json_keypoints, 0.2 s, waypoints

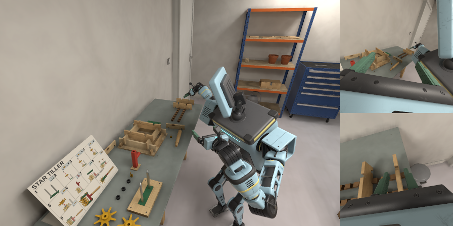R -108 -917 105, 52 -58 -63, -75 -67 0, 40. L 454 69 407, -18 -98 -7, -98 19 -3, 110. Base. Camera 976 642 927, -43 -76 -48, -87 50 -1
{"right": {"points": [-170.3, -847.9, 180.1, -86.1, -897.6, 104.5, -130.5, -937.3, 104.6]}, "left": {"points": [475.6, 186.9, 415.5, 389.7, 81.3, 405.6, 517.3, 57.1, 408.9]}, "base": [0.0, 0.0, 0.000]}

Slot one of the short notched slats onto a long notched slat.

{"right": {"points": [-170.2, -847.8, 175.2, -86.1, -897.5, 99.4, -130.5, -937.2, 99.5]}, "left": {"points": [475.7, 186.8, 415.5, 389.6, 81.3, 405.7, 517.3, 57.0, 408.7]}}
